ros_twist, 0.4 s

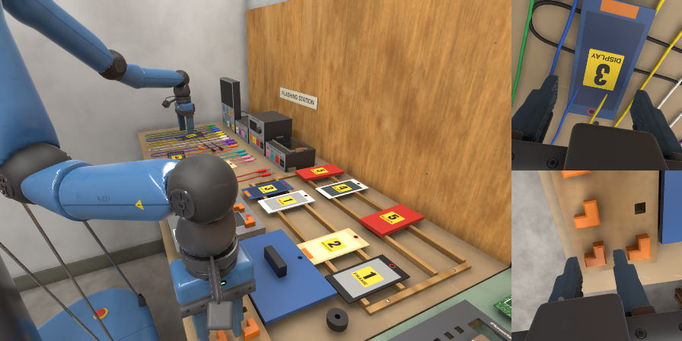R 289 -533 35, 0 0 -100, 99 -12 0, 35. L 591 480 24, 0 0 -100, 11 -99 0, 78. Base. Camera 196 -800 405, 46 78 -42, 85 -52 -2

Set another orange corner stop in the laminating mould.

right_twist: {linear: {x: -0.006, y: 0.000, z: -0.028}, angular: {x: 0.00, y: 0.00, z: -0.02}}
right_gripper: {position: 0.035}
left_twist: {linear: {x: 0.000, y: 0.000, z: 0.000}, angular: {x: 0.00, y: 0.00, z: 0.00}}
left_gripper: {position: 0.078}
cmd_vel: {linear: {x: 0.000, y: 0.000}, angular: {z: 0.000}}
